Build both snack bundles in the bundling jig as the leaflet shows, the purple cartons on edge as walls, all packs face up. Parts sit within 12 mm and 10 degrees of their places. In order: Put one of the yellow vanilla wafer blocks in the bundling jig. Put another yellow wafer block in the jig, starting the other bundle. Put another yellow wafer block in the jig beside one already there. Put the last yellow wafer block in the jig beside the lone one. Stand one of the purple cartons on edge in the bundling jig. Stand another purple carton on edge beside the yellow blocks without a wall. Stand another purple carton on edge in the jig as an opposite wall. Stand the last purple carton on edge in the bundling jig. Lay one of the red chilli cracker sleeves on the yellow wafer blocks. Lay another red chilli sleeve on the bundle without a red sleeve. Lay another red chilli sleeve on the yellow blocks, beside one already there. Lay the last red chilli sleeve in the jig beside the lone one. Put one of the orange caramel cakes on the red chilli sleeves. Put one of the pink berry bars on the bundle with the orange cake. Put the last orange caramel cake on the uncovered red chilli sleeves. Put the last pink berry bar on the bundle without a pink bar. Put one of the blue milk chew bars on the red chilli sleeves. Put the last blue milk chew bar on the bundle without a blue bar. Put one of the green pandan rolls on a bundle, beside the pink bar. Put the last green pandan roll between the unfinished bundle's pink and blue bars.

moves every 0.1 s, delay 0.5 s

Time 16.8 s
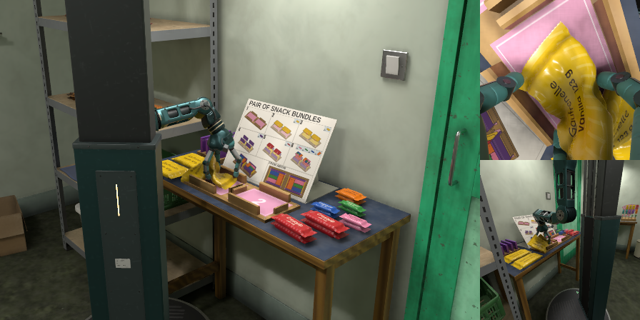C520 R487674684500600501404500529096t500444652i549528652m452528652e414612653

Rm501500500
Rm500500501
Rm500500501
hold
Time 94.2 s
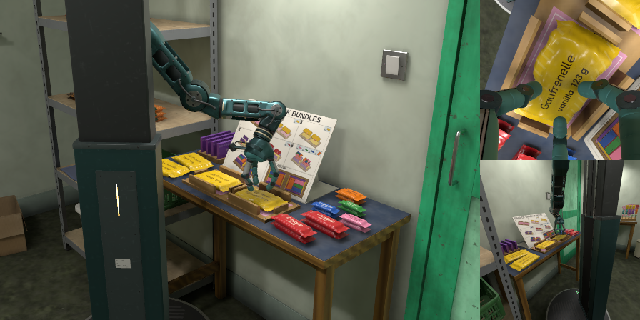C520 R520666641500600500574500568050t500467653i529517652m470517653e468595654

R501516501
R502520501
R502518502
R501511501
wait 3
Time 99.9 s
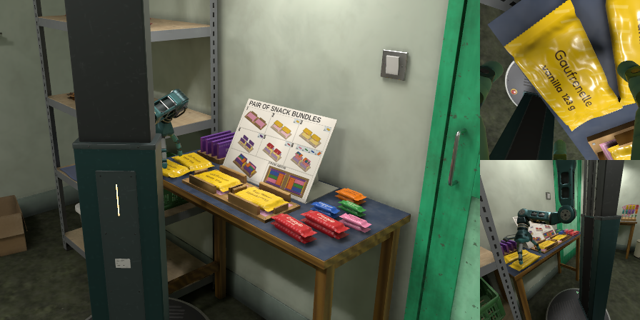C520 R429670714500600500596500472146t500419653i571541653m430540653e415612651

hold
hold
hold
R500500499t500505500i496498500m504498500
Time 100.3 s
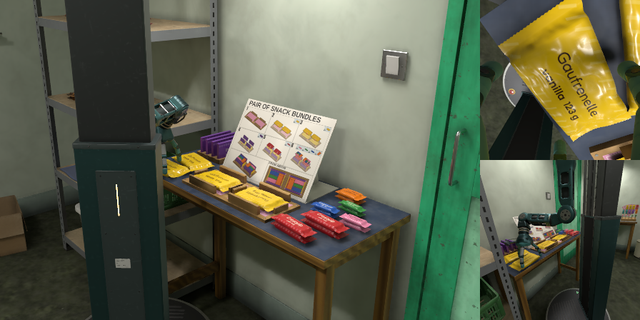C520 R429678713500600500597500476146t500419653i571541653m430540653e415612652

Rt500511500i491495500m509495500
Rt500511500i491495500m509495500
Rt500508499i491495499m509495499
Rt500505499i491495499m509495499
Rt500505500i490494500m509495500
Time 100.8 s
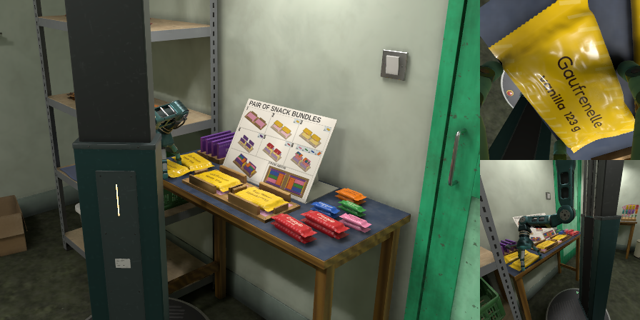C520 R429681713500600500597500476146t500419653i571541653m430540653e415612652

Rt500506500i490494500m509495500
Rt500508500i495497500m505497500
Rt500508500i495497500m504498500
Rt500499500m503498500
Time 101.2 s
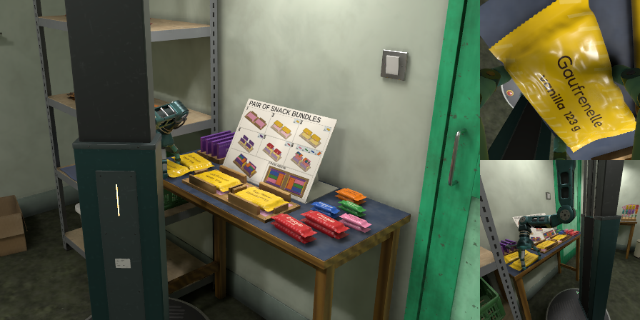C520 R429681713500600500597500476123t500431653i561536653m440535653e415612652

Rt500502501i489494500m510494500
Rt500508501i483490500m516491499
Rt500513500i481489499m518490498
Rt500513499i484491498m515491498
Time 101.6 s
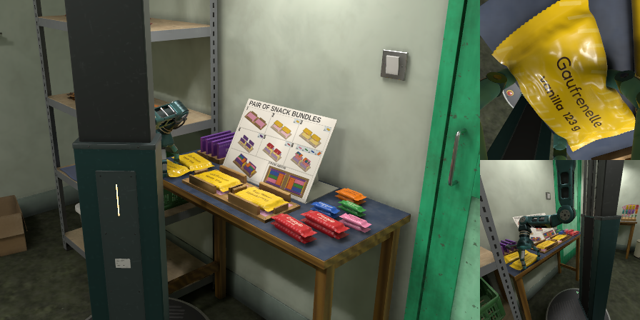C520 R429681713500600500597500476105t500438652i553531652m449530652e415612652

Rt500508499i490494499m509495499
Rt500507499i493496499m506496499
R500498500m504498500
R500495500t500504500i496498500
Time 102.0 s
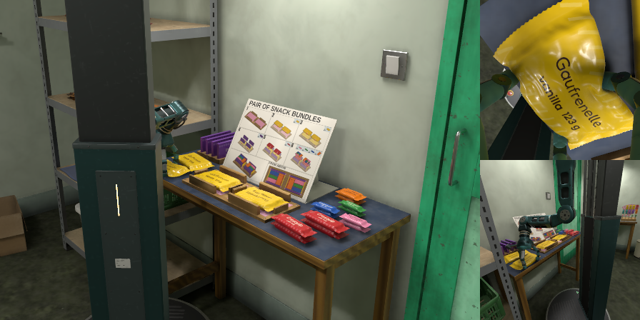C520 R429681713500600500597500476094t500440653i547527652m455526652e415612652

R500488500m502499500
R500478500t500502500i497498500m502499500
R500478500i497499500
R500487500t500501500m501499500
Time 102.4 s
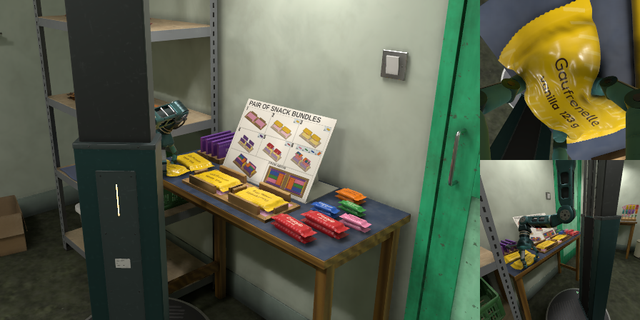C520 R429681713500600500597500476072t500450652i537521652m465520651e415612652

Ri498499500
hold
Rt500501500
Rm501499500
